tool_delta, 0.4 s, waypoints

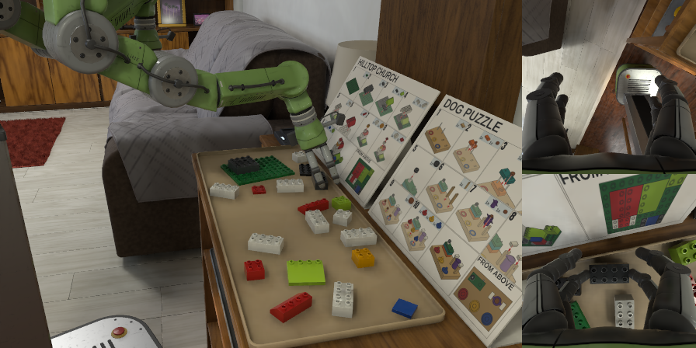R 161 490 1099, 37 93 1, 4 0 -100, 76, tips 19 -46 146, 18 46 146, -18 38 147, -18 -37 146. L -332 334 1443, 0 100 0, 56 0 -83, 126, tips 18 74 147, 18 -74 147, -18 -74 147, -18 74 147. Base. Camera 523, 0 41 91, 100 0 0

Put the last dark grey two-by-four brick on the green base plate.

R499498477497501507499t500501500i500500500m500486498r500512498 L500500500500500500500 B500500500
